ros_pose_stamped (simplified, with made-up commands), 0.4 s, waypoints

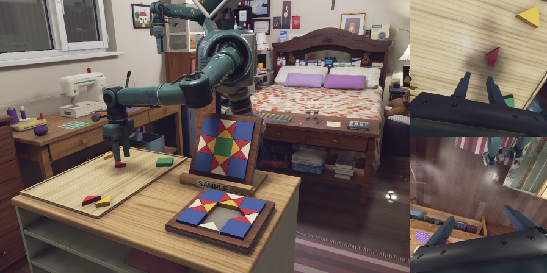R 343 -330 380, 0 0 -100, 0 100 0, 110. L 436 368 64, 0 0 -100, -50 -87 0, 37. Base. Camera 181 1415 461, -3 -95 -31, -100 4 -3
right_pose: {position: {x: 0.3429, y: -0.3298, z: 0.3801}, orientation: {x: 0.000, y: 1.000, z: 0.000, w: 0.000}}
right_gripper: {position: 0.1100}
left_pose: {position: {x: 0.4359, y: 0.3680, z: 0.0644}, orientation: {x: -0.966, y: 0.258, z: 0.000, w: 0.001}}
left_gripper: {position: 0.0368}
base: {forward: 0.0000, left: 0.0000, turn_left: 0.000}

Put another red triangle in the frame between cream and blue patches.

right_pose: {position: {x: 0.3431, y: -0.3298, z: 0.3803}, orientation: {x: 0.000, y: 1.000, z: 0.000, w: 0.000}}
left_pose: {position: {x: 0.4651, y: 0.3282, z: 0.0470}, orientation: {x: -0.967, y: 0.257, z: -0.001, w: 0.000}}
